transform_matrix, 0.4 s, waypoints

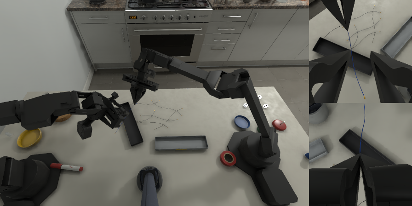R 287 30 160, -49 31 -82, 52 86 2, 0. L 217 72 199, 32 -50 -81, -81 -59 4, 28. Camera -87 -8 659, 58 -7 -81, -11 -99 0
right matrix: -0.704 0.517 -0.488 0.287 0.413 0.856 0.311 0.030 0.579 0.018 -0.815 0.160; gripper: 0.000
left matrix: 0.495 -0.807 0.321 0.217 -0.638 -0.589 -0.497 0.072 0.590 0.041 -0.806 0.199; gripper: 0.028

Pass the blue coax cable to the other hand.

right matrix: -0.703 0.517 -0.488 0.287 0.414 0.856 0.311 0.029 0.578 0.017 -0.816 0.160
left matrix: 0.452 -0.853 0.261 0.243 -0.679 -0.519 -0.519 0.055 0.578 0.058 -0.814 0.204
